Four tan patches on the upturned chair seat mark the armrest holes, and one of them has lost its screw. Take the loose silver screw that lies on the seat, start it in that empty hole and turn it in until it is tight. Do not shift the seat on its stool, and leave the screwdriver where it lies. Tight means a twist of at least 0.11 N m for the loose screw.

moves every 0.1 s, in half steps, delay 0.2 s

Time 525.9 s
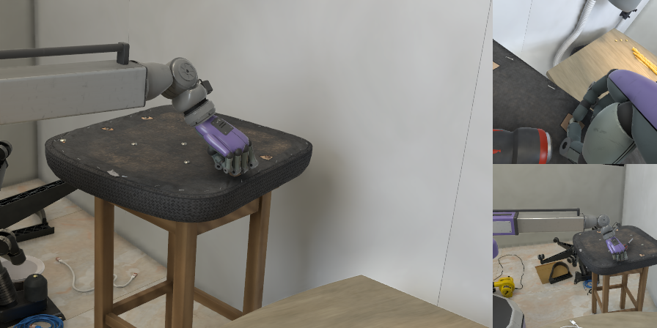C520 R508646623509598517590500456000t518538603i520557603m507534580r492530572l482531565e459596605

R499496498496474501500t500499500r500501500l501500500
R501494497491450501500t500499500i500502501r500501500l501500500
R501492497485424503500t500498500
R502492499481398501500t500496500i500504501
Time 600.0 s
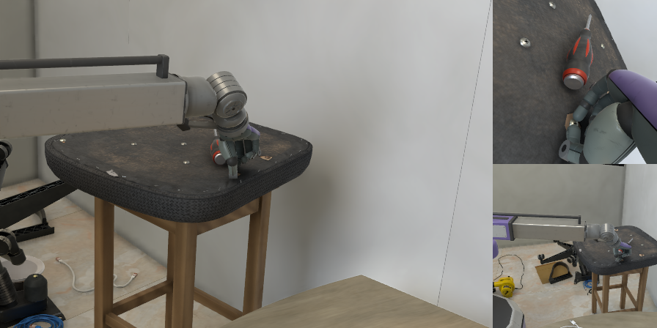C520 R509646623519598499510500599000t518535604i519557604m507536586r492532578l482532570e480595581

R498502497499512503500t501509495i501493495m500498496
R498502497502518503500m500498496r500499496l502499496
R498502497503544508500t501507496m500498496r500499496l502500496
R499502496506582516500m500498496r500499496l502500496
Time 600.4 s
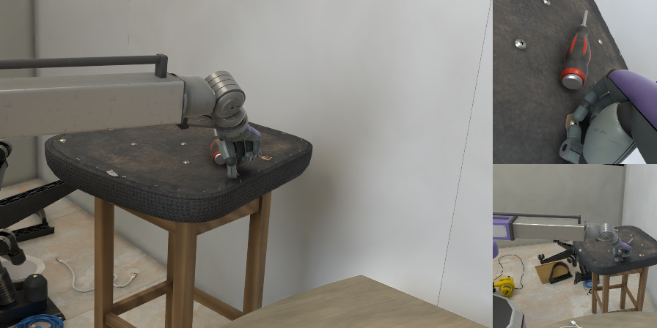C520 R509647622516599497521500598000t517537603i519557603m507534582r492531574l483531566e479595581

R498502494511612519500t501505496i501492496m500499496r500499496l501499496
R497502495514624517500t501503498i501494497m500499496r500499496l500499496
R494502494519628514500t501500500i501496499m500499496r500499496l500500498
R494502494521628510500m500500498r500500497l500501500
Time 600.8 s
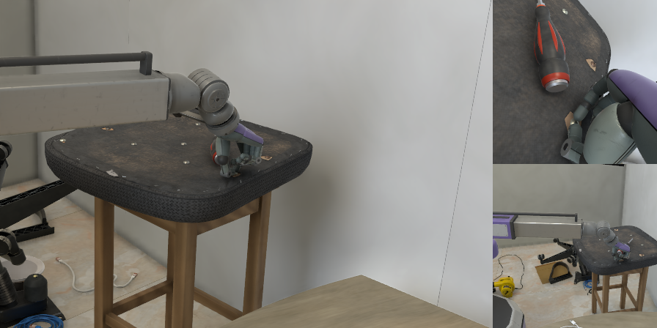C520 R508647622501600498581500559000t517538603i519558603m507533577r492529570l483530561e469595586

R494502494525626505500m500501501r500500499l500501502
R492504496524628501500
R493502497519602497500t501502499i501495498m500501502r499500500l500500503
R496502501509556496500i500495498
